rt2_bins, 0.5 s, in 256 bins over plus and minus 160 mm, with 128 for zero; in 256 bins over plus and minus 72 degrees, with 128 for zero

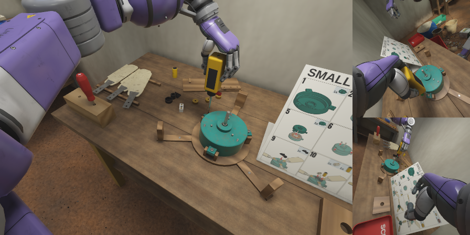R 462 -332 322, 0 0 -100, 61 79 0, 16, tips 17 25 106, 17 69 108, 6 44 74, -10 40 66. L 578 174 222, -4 0 -100, 3 100 0, 36, tips 15 -20 125, 21 -71 126, 4 -71 125, -12 -66 122. Base. Head 32 47. Camera 161 43 491, 58 36 -73, 53 -85 0

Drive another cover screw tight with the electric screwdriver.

0 128 128 128 128 128 128 212 128 128 128 128 128 128 128 128 128 128 128 128 128 128 129 128 128 80 199 128 128 128 128 128 128 128 128 128 128 128 128 128 128 128 128 128
